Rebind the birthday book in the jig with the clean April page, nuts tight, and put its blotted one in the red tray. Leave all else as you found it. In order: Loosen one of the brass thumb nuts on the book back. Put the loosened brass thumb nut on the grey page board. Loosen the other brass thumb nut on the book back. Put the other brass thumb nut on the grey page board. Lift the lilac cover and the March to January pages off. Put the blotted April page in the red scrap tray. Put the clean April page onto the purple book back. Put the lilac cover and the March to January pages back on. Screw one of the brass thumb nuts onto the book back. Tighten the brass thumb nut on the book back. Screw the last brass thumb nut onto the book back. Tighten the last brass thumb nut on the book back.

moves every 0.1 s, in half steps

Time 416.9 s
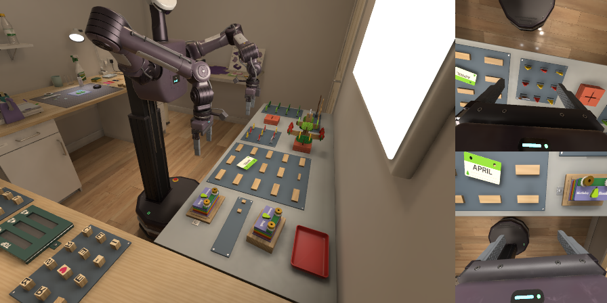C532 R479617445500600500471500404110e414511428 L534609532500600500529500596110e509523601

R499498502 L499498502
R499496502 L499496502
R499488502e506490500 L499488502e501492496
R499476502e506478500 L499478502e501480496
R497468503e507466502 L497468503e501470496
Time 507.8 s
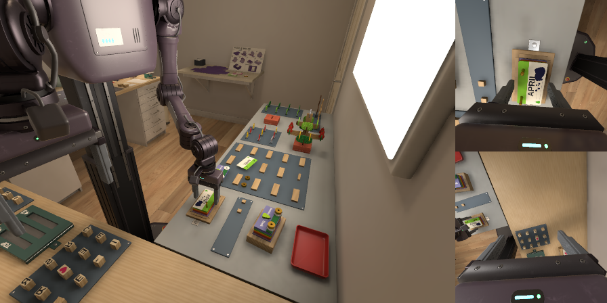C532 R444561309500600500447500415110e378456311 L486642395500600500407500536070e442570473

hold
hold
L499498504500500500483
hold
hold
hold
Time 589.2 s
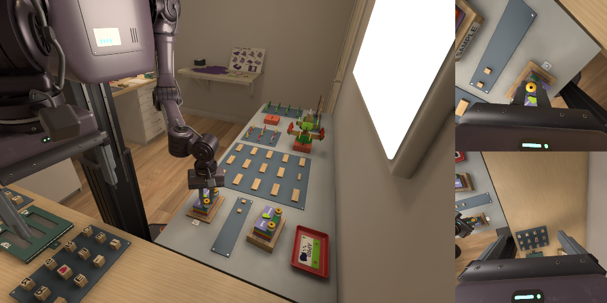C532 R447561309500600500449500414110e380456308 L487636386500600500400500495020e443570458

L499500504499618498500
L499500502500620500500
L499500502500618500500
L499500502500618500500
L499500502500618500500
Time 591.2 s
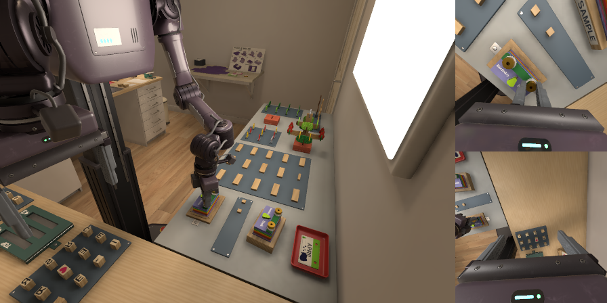C532 R447561309500600500449500414110e380456308 L487636386500600500526500404020e464568462

L499500504500616500500e516496497
L499500502500616500500e505498496
L499500502500618500500e505498496
L499500502499618498500e516494497
L499500502500608500510
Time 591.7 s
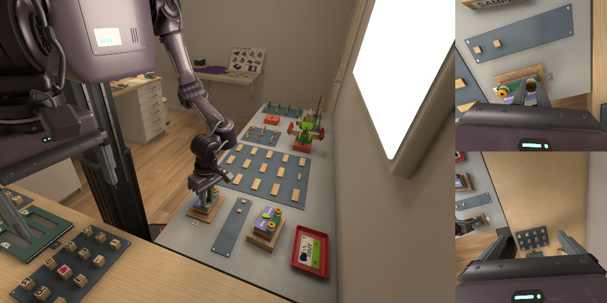C532 R447561309500600500449500414110e380456308 L487636386500600500432500426020e467567462

L499500502500566500500
L499500502500522500500
hold
hold
hold
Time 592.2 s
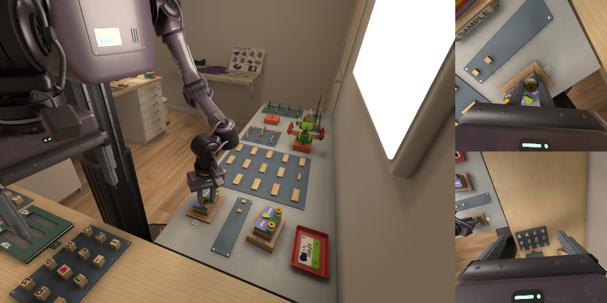C532 R447561309500600500449500414110e380456308 L487637386500600500409500460030e472566462

L501498502500492500500
L501498502499450498500e456514499
L499498502499406498500
L497498505498386501500
L499498502498382501500
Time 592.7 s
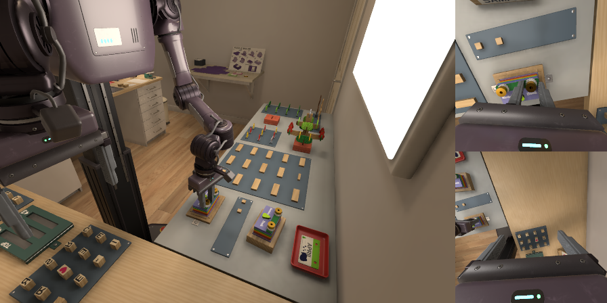C532 R447561309500600500449500414110e380456308 L487636386500600500447500415030e461569462

L499500502500382500500
L501498502500384500500
L501498504500384500500
L499498502499384498500
L499498502499384498500
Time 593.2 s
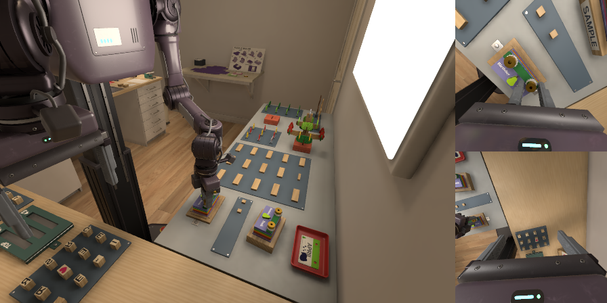C532 R447561309500600500449500414110e380456308 L487636386500600500554500416030e451570465

L499500504500384500500
L499500502500384500500
L498500501500384500500
L501498502500382500500
L501498502500382500500
